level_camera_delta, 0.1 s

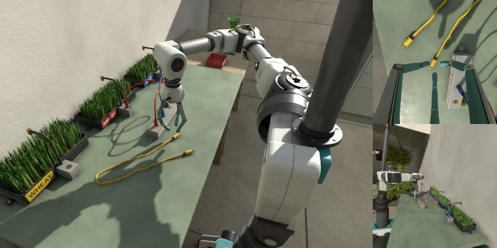R -40 609 698, 0 100 0, -68 1 74, 31, tips 0 -22 200, 19 11 200, -19 10 200. Base. Camera 666, 1 65 76, 100 -2 0

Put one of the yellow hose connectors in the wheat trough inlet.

R503512502500499500499t500500500i501500500m500500500 B500500500
